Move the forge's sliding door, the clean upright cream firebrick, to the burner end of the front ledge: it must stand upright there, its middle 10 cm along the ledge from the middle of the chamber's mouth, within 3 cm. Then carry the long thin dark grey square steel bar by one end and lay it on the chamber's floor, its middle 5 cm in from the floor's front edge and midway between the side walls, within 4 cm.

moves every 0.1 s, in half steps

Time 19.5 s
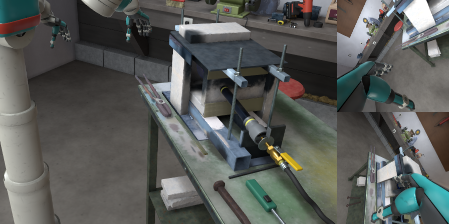C529 R479577499500600500545500589063t510492581i514569582m503570583r492570580l481569568e468533430 L419592520500600500455500411063t510508581i514431582m503430583r492430580l481431568e358564502

R496498499 L496500499
R496500499
R496506499e498510499 L496506499e502506501
R498512499e496520501 L496512499e502514501
R498518499e496526501 L498518499e502522501
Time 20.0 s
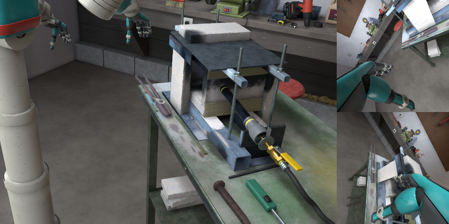C529 R479578499500600500545500589063t510492581i514569582m503570583r492570580l481569568e468536430 L419593520500600500455500411063t510508581i514431582m503430583r492430580l481431568e358565502

R496524499e498532499 L498526499e502528501
R496532499e498538499 L496532499e502534501
R496538499e497544501 L496538499e500540500
R496542499e496548501 L496544499e501542498
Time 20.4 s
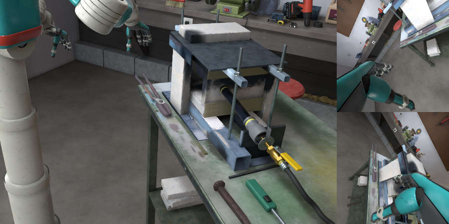C529 R479586499500600500545500589063t510492581i514569582m503570583r492570580l481569568e467544430 L419600520500600500455500411063t510508581i514431582m503430583r492430580l481431568e358572502

R496548501e495550502 L497550501e501542498
R496548499e495548502 L498548499e500542500
R496544499e497546501 L496544499e500542500
R496544499e497546501 L496544499e500542500
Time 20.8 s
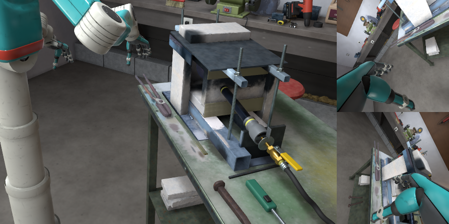C529 R479596499500600500545500589063t510492581i514569582m503570583r492570580l481569568e466554430 L419611520500600500455500411063t510508581i514431582m503430583r492430580l481431568e357581501

R496542499e497546501 L496542499e502542501
R498540499e497544501 L498540499e502542501
R498536499e500542500 L498538499e502542501
R496538499e500542500 L498540499e502542501
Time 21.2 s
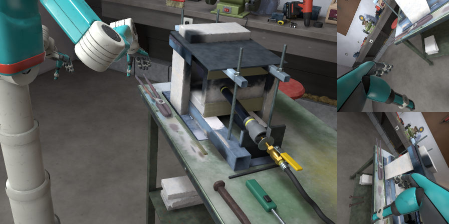C529 R480605499500600500545500589063t510492581i514569582m503570583r492570580l481569568e465564430 L419620520500600500455500411063t510508581i514431582m503430583r492430580l481431568e358590502

R496542499e499544502 L496542499e500542500
R496540499e499544502 L496540499e500542500
R496542499e499544502 L496542499e502542501
R496540499e499544502 L498540499e502542501
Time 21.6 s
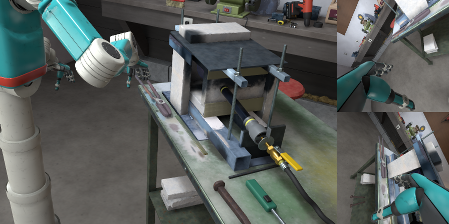C529 R479614499500600500545500589063t510492581i514569582m503570583r492570580l481569568e465573430 L419629520500600500455500411063t510508581i514431582m503430583r492430580l481431568e357599502

R498538499e499544502 L498540499e502542501
R498542499e499544502 L498542499e500542500
R496542499e499544502 L496542499e500542500
R496540499e499544502 L496540499e500542500
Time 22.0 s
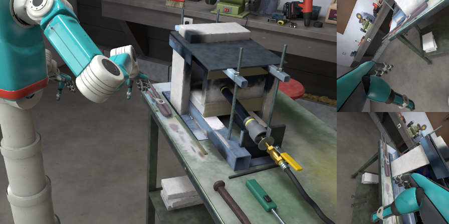C529 R479624499500600500545500589063t510492581i514569582m503570583r492570580l481569568e464582430 L419638520500600500455500411063t510508581i514431582m503430583r492430580l481431568e357608502

R498538499e499542502 L496540499e502542501
R498538499e499542502 L498540499e502542501
R496540499e499542502 L498538499e502542501
R496542499e499544502 L498542499e502542501
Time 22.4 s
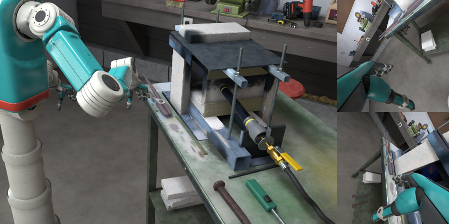C529 R479631499500600500545500589063t510492581i514569582m503570583r492570580l481569568e464592430 L419646520500600500455500411063t510508581i514431582m503430583r492430580l481431568e358617502

R496542499e499544502 L498542499e500542500
R498540499e499542502 L496540501e500542500
R498538499e499542502 L496538499e502542501
R498540499e499544502 L498540499e502542501
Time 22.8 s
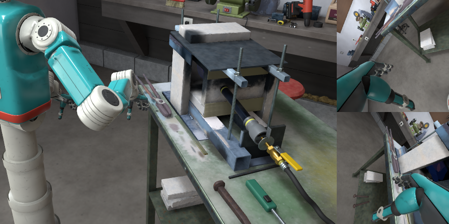C529 R479641499500600500545500589063t510492581i514569582m503570583r492570580l481569568e464601430 L419656520500600500455500411063t510508581i514431582m503430583r492430580l481431568e357626502

R496542499e497544501 L498544499e502542501
R496540499e499542502 L498542499e502542501
R498540499e499542502 L496540499e502542501
R498540499e499544502 L498540499e502542501
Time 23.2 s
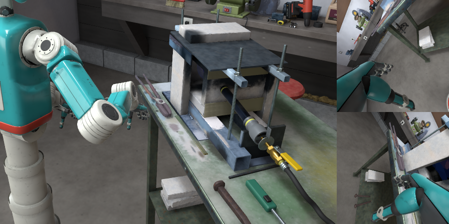C529 R479650499500600500545500589063t510492581i514569582m503570583r492570580l481569568e463610430 L419665520500600500455500411063t510508581i514431582m503430583r492430580l481431568e357635502

R496540499e499544502 L498540499e502542501
R496538499e499542502 L498540499e502542501
R498540499e499542502 L496542499e500542500
R498542499e499544502 L496542499e500542500
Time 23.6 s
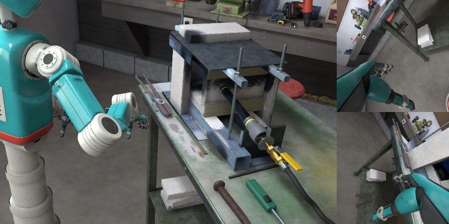C529 R479659499500600500545500589063t510492581i514569582m503570583r492570580l481569568e463619430 L419674520500600500455500411063t510508581i514431582m503430583r492430580l481431568e357644502

R498540499e499544502 L498540499e502542501
R496538499e497542501 L498540499e502542501
R496540499e497542501 L498540499e502542501
R498540499e497544501 L498540499e502542501
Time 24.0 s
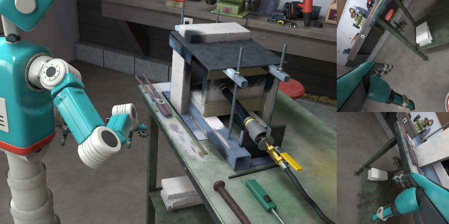C529 R479668499500600500545500589063t510492581i514569582m503570583r492570580l481569568e462629430 L419683520500600500455500411063t510508581i514431582m503430583r492430580l481431568e357653502

R498538499e499542502 L498538499e501542503
R498532499e500540500 L498532499e501542503
R496526499e500538500 L498526499e503540503
R496520499e499530502 L498520499e502530507
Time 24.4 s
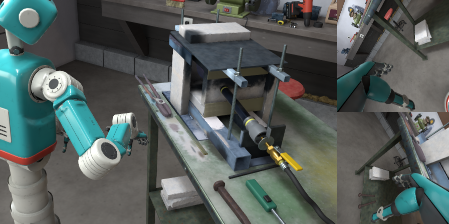C529 R479675499500600500545500589063t510492581i514569582m503570583r492570580l481569568e462637430 L419690520500600500455500411063t510508581i514431582m503430583r492430580l481431568e358662502

R498514499e499520502 L498514499e501516509
Re499510502 L498508499e500506506
hold
hold
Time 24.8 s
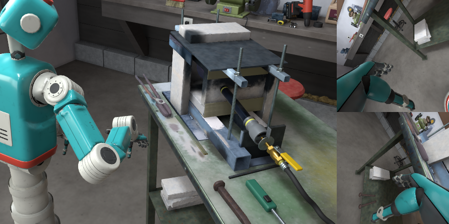C529 R479677499500600500545500589063t510492581i514569582m503570583r492570580l481569568e461640430 L419692520500600500455500411063t510508581i514431582m503430583r492430580l481431568e358665504

hold
Rt503502501i500502499
Rt522516501i501508496m500506499r500502499
Rt538536493i502515492m500515496r499508497l498503498
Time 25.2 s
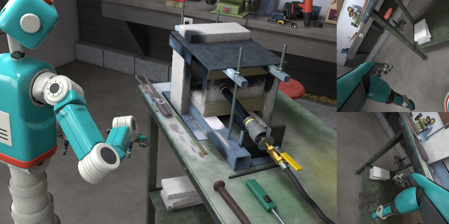C529 R479677499500600500545500589063t516496582i514572581m503571583r492570580l481569568e461640430 L419692520500600500455500411063t510508581i514431582m503430583r492430580l481431568e358664504

Rt536553479i503522485m500524490r498516492l496505497
Rt512559469m500522489r497521487l494509493
Rt491545474m500514491r498514491l494510491
Ri501503496m500508493r499507494l496506493
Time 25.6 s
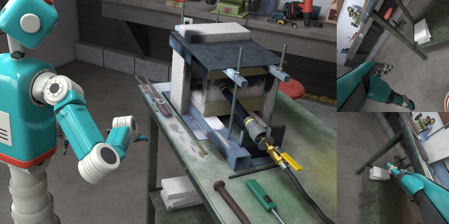C529 R479677499500600500545500589026t549558554i517592567m502597572r489591569l476577561e461640430 L419692520500600500455500411063t510508581i514431582m503430583r492430580l481431568e358665504

Rt491507497i501500499m500503497l498504496
Rt496499503i501497503m500486509r500494504l499500500
Rt495493508i502491508m501447511r502465512l502484510
Rt490490510i502485510m501429486r504437495l508456507
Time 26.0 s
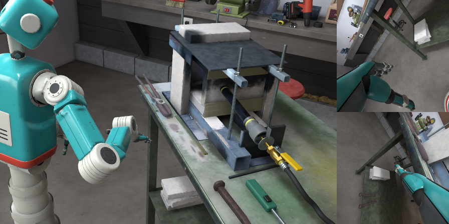C529 R479677499500600500545500589011t537564554i518588571m503581580r489582574l474577561e461640430 L419692520500600500455500411063t510508581i514431582m503430583r492430580l481431568e358665504

Rt485488508i501488508m501445463r504441469l511447485
Rt487492505i500491505r503467463l508463470
Rt492495502i500494502l505487471
Rt498498500i500497501m500500494
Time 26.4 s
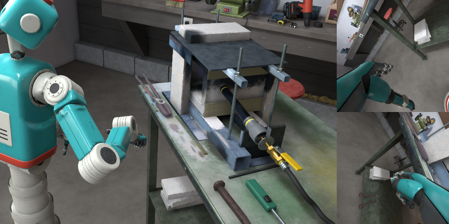C529 R479677499500600500545500589000t523554562i519576579m504526546r493524545l485524545e461640430 L419692520500600500455500411063t510508581i514431582m503430583r492430580l481431568e358665504

Rt500498500i500498501r500500496
R500492511503504499500t500499500r500501496
R504480531504512495500t500499500i500499500
R507466556507520492500
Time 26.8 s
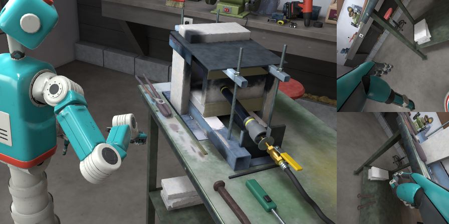C529 R480676501500600501547499588000t522552562i519573580m504526542r494525539l485525536e462642433 L419692520500600500455500411063t510508581i514431582m503430583r492430580l481431568e358665504

R511454576510526491500
R511448587512532490500
R512446591513534488500
R510446595514534486500 L496500499
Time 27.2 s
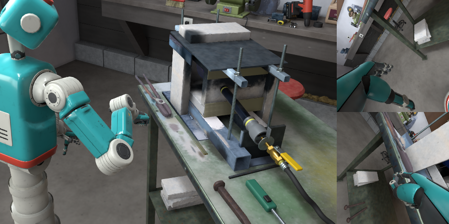C529 R483667517508599507564489576000t522551562i519572580m504526542r494525539l485525536e469649452 L420692520500600500455500411063t510508581i514431582m503430583r492430580l481431568e358665504

R512446596514534486500
R514450597513532488500
R517456595511532487500
R521466590509532486500
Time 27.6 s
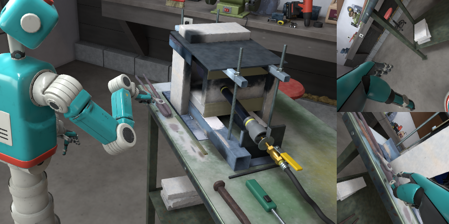C529 R487656541521597512580476555000t522551562i519572580m504526542r494525539l485525536e468651479 L419692520500600500455500411063t510508581i514431582m503430583r492430580l481431568e358664504

R523474583509530486500
R523482572509524488500
R522490563508520490500
R521496552507518492500
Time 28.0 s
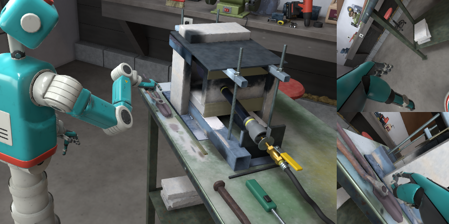C529 R492652557532594512587466537000t522551562i519572580m504526542r494525539l485525536e464645496 L419692520500600500455500411063t510508581i514431582m503430583r492430580l481431568e358664503

R519498541505514493500
R514498526504508495500
hold
R500500500500502500500
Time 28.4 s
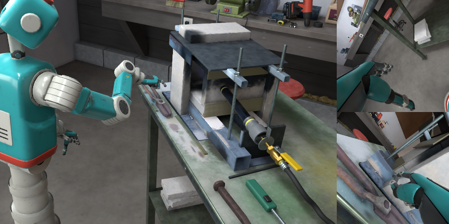C529 R495652563536593512588462530000t522551562i519572580m504526542r494525539l485525536e462641502 L419692520500600500455500411063t510508581i514431582m503430583r492430580l481431568e358664503

hold
hold
hold
hold
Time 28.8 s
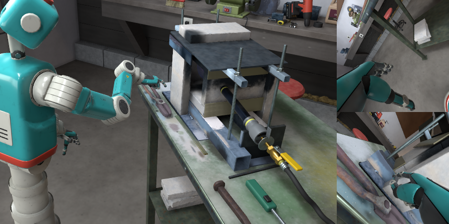C529 R496652563536593511588463529000t522551562i519572580m504526542r494525539l485525536e461641502 L419692520500600500455500411063t510508581i514431582m503430583r492430580l481431568e358664503

hold
R497496497
hold
hold
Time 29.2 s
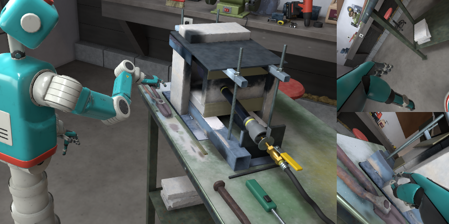C529 R495652563536593512588463529000t522551562i519572580m504526542r494525539l485525536e461641502 L419692520500600500455500411063t510508581i514431582m503430583r492430580l481431568e358664503

hold
R511504500
R525510503
R533512501
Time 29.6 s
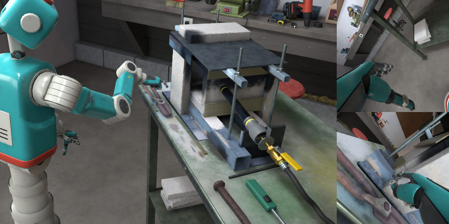C529 R498653564536593511588463529000t522551562i519572580m504526542r494525539l485525536e462640502 L419692520500600500455500411063t510508581i514431582m503430583r492430580l481431568e358664503

R535512498
R526506486
R515500469
R513498453
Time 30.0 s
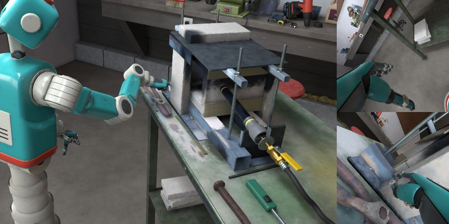C529 R504655561535593512588463529000t522551562i521572580m504526542r494525539l485525536e464641500 L419692520500600500455500411063t510508581i514431582m503430583r492430580l481431568e358664503

R516500444
R521500435
R523498430502500501500i498499501
R524498428i495499501e526512439
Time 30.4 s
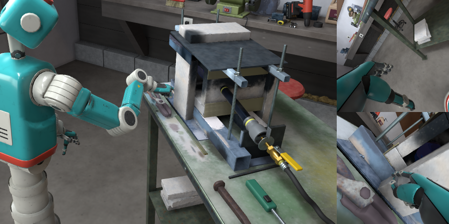C529 R507655552536593512588462530000t522551562i523572580m504526542r494525539l485525536e469645489 L419692520500600500455500411063t510508581i514431582m503430583r492430580l481431568e358664503

R524500428i494500501e524506439
R524500428
R522500427
R522500427i495501500
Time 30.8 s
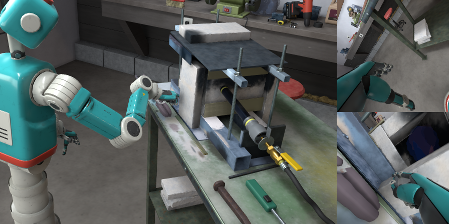C529 R513654535536593512587462530000t522551562i521573580m504526542r494525539l485525536e473646475 L419692520500600500455500411063t510508581i514431582m503430583r492430580l481431568e358665503

R523500432
R519500443i495501500
R513500458i495500500
R504498478i495499500
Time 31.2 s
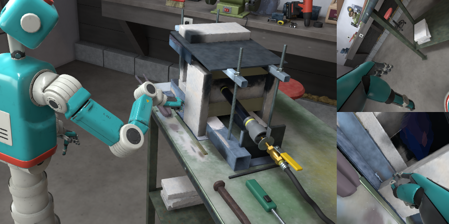C529 R516654525536593512588462530000t522551562i520574580m504526542r494525539l485525536e475645464 L419692520500600500455500411063t510508581i514431582m503430583r492430580l481431568e358665503

R493494491
R470480494i496500499
R451466489i498499500
R446462485i498499500
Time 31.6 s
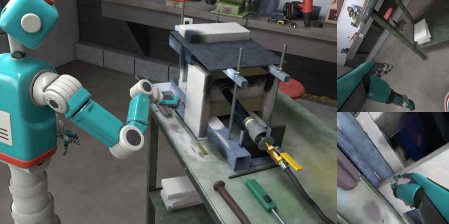C529 R511651522535593512588462530000t522551562i515573580m504526542r494525539l485525536e475646463 L419692520500600500455500411063t510508581i514431582m503430583r492430580l481431568e358665503

R455468484i502499500
R474480490i503500500
R489492496i504500500
hold
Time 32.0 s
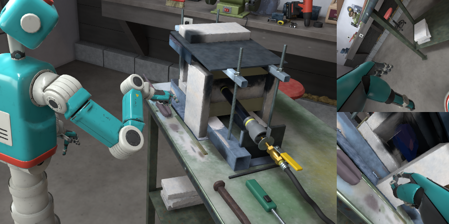C529 R506646520536593512588462529000t522551562i517572580m504526542r494525539l485525536e475645463 L419692520500600500455500411063t510508581i514431582m503430583r492430580l481431568e358665504

Ri501500500
hold
hold
R497498501
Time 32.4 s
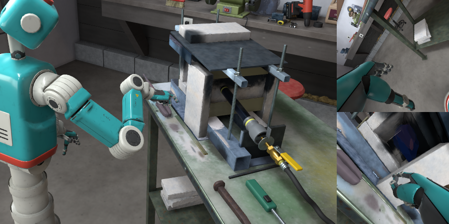C529 R505646520535593512588463529000t522551562i519572580m504526542r494525539l485525536e475646463 L419692520500600500455500411063t510508581i514431582m503430583r492430580l481431568e358665504

hold
hold
R496498499
hold
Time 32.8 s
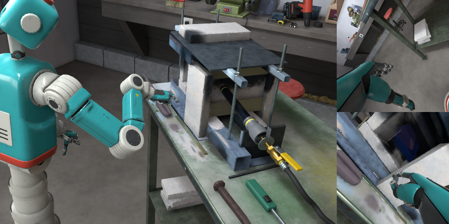C529 R505646521535593512588463529000t522551562i519572580m504526542r494525539l485525536e475646463 L419692520500600500455500411063t510508581i514431582m503430583r492430580l481431568e358665504

hold
Rt500499501
Rt499489510i497500500m500501501
Rt496468519i494499500m500501503r500500501
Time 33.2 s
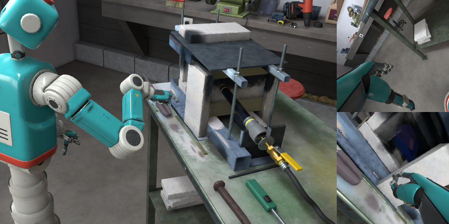C529 R505646521535593512588463529000t522549564i518572580m504526542r494525539l485525536e475646463 L419692520500600500455500411063t510508581i514431582m503430583r492430580l481431568e358665504

Rt492454517i492498500m500501504r500500502l501500501
Rt492451508i494497500m500502506r500501504l501501503
Rt492466500r500501504l501500502
Rt494482497
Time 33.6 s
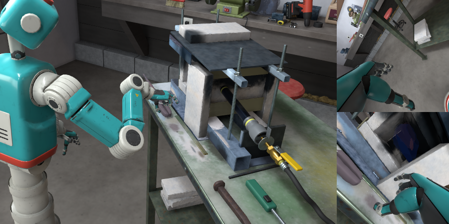C529 R505646521535593512588463529040t514499581i511569580m504528548r494526542l486525538e475646463 L419692520500600500455500411063t510508581i514431582m503430583r492430580l481431568e358665504

Rt496494498l500500501
hold
R502500488502506501500t500505497i500492495l500501501
R514502467505518504500t500512493i500488493
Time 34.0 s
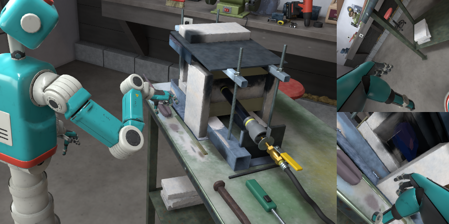C529 R506647520535593512589463528044t510494579i510567579m504529549r494526543l486525539e475646463 L419692520500600500455500411063t510508581i514431582m503430583r492430580l481431568e358665504

R525502447508526507500i500489493
R532502435509532510500t500510495i500490497e499496468
R534500429509534510500t500510498i500490499e497494467
R537494426510534508500t500507499i500495500
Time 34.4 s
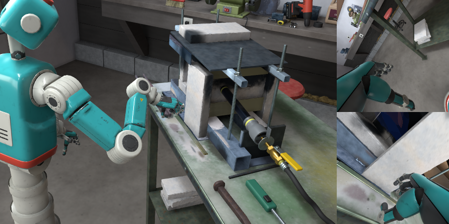C529 R513647507532594511594468505023t510508572i510552573m504529549r494526543l486526540e474645456 L419692520500600500455500411063t510508581i514431582m503430583r492430580l481431568e358665504

R540492425510534508500i500495500
R542490424510536508500i500497500
R545490423511536506500
R545490423511534504500t501503500i500499500
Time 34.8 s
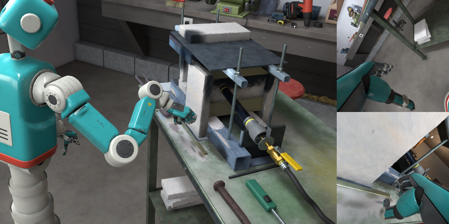C529 R521646493529595511595473482016t510512572i511547573m504529549r494526543l486526540e472645451 L419692520500600500455500411063t510508581i514431582m503430583r492430580l481431568e358664504

R545490423511534504500i501496499
R544492425511536504500i500499500
R545494427511536504500i500501500
R544496431512534502500
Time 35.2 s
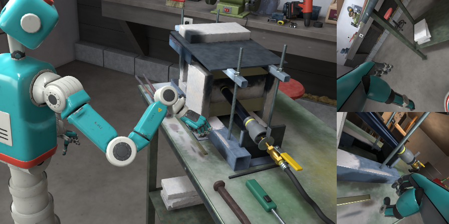C529 R533644475528595512586480453012t511515572i511546573m504529549r494526543l486526540e473644450 L419692520500600500455500411063t510508581i514431582m503430583r492430580l481431568e358664504

R543500435512534502500i500501500
R542504437512534502500e515480499
R540510442512534502500e516480502
R538514448513534500500e517480506
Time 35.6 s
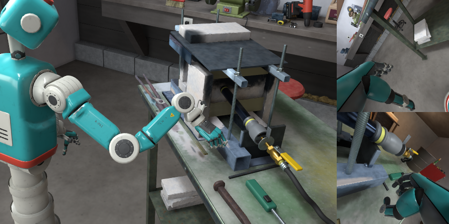C529 R542646462529595514572488431013t511515572i511547573m504529549r494526543l486526540e476641450 L419692520500600500455500411063t510508581i514431582m503430583r492430580l481431568e358664504

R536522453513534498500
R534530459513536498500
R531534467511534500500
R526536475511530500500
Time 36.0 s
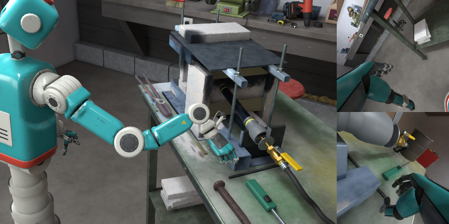C529 R550652453533593515552495415013t511515572i511547573m504529549r494526543l486526540e479637453 L419692520500600500455500411063t510508581i514431582m503430583r492430580l481431568e358664504

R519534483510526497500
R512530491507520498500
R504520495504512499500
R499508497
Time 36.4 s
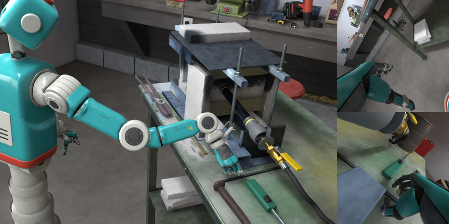C529 R554659451536592515538500408013t511515572i511547573m504529549r494526543l486526540e481634457 L419692520500600500455500411063t510508581i514431582m503430583r492430580l481431568e357664504

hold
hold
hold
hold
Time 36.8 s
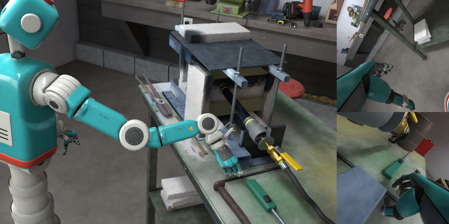C529 R554659451536592515538500408013t511515572i511547573m504529549r494526543l486526540e481634457 L419692520500600500455500411063t510508581i514431582m503430583r492430580l481431568e357664504

R497500497
R496502494500502500500
R496504492500504500500
R495504492500504500500
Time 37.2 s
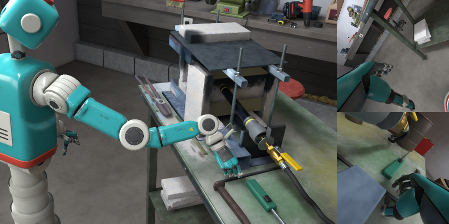C529 R554660450536592514537500407013t511515572i511547573m504529549r494526543l486526540e481634457 L419692520500600500455500411063t510508581i514431582m503430583r492430580l481431568e357664504

R495504492500504500500
R495506492500504500500
R496506494
R496506494499502502500
